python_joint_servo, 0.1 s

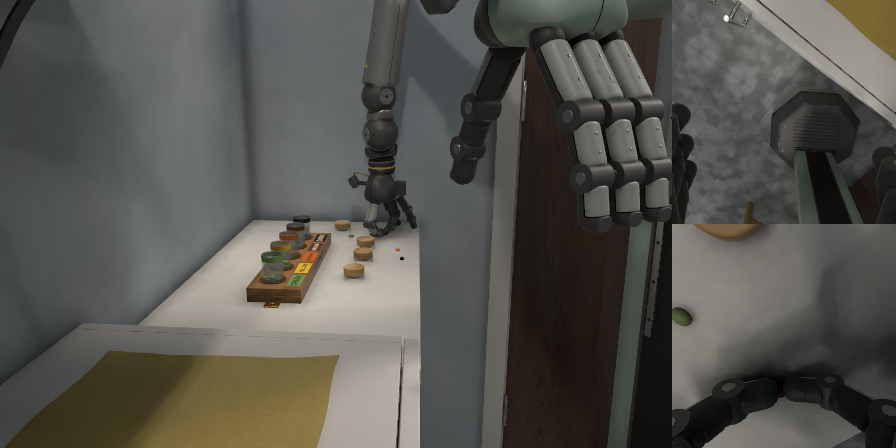R joints 34 92 -118 91 -9 -1 -118, 78 -626 0, -6 -3 -100, -89 -46 6, 2, tips 0 -13 128, 23 93 137, 0 7 130, -23 91 137. L joints 108 47 -114 124 -74 4 -105, 433 219 290, 0 0 -100, 0 -100 0, 126, tips 0 76 145, 23 -74 147, 0 -74 147, -23 -74 147. Torso joints 855. Base. Camera 711 522 360, -40 -88 -25, -91 41 -2
right.servo_j([0.589, 1.608, -2.060, 1.591, -0.154, -0.018, -2.066])
right.gripper.move(0.002)
right.move_thumb(0.000, -0.013, 0.128)
right.move_index(0.023, 0.093, 0.137)
right.move_middle(0.000, 0.007, 0.130)
right.move_ring(-0.023, 0.091, 0.137)
left.servo_j([1.881, 0.818, -1.998, 2.161, -1.290, 0.067, -1.834])
left.gripper.move(0.126)
left.move_thumb(0.000, 0.076, 0.145)
left.move_index(0.023, -0.074, 0.147)
left.move_middle(0.000, -0.074, 0.147)
left.move_ring(-0.023, -0.074, 0.147)
torso.move(0.855)
base.move(0.000, 0.000, 0.000)

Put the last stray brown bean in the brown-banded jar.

right.servo_j([0.590, 1.618, -2.057, 1.601, -0.151, -0.016, -2.069])
right.gripper.move(0.000)
right.move_thumb(0.000, -0.011, 0.127)
right.move_index(0.023, 0.092, 0.138)
right.move_middle(0.000, 0.004, 0.128)
right.move_ring(-0.023, 0.085, 0.141)
